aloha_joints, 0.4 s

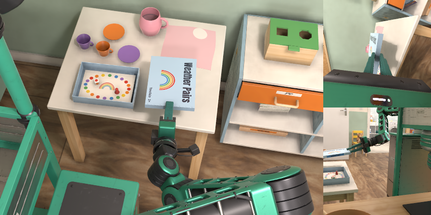R joints -25 86 29 130 -59 -45 -25, 388 520 125, -7 94 -33, 3 -33 -94, 18. Camera 454 -196 1287, -7 52 -85, 99 16 2
[-0.432, 1.494, 0.498, 2.271, -1.026, -0.786, -0.440, 0.14]

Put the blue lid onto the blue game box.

[-0.470, 1.354, 0.427, 2.161, -0.881, -0.437, -0.232, 0.00]
